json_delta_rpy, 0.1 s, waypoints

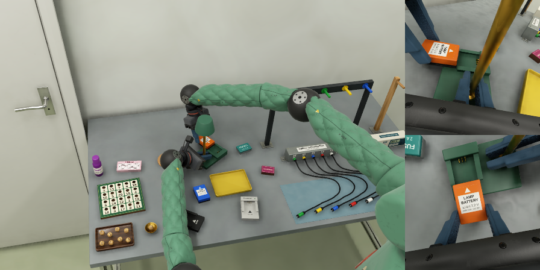R 996 -308 40, -33 0 -94, 1 100 0, 47. L 910 -251 29, -10 -88 -46, -99 11 0, 10. Camera 90 667 1341, 49 -53 -70, -72 -69 2

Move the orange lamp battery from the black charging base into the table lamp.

{"right": {"position": {"x": -21.1, "y": 0.8, "z": 0.0}, "rotation": {"roll": -0.1, "pitch": 0.4, "yaw": 0.2}, "grip": 0.34}, "left": {"position": {"x": -1.3, "y": 1.8, "z": -8.0}, "rotation": {"roll": 0.8, "pitch": 0.0, "yaw": 0.8}, "grip": 0.00}}
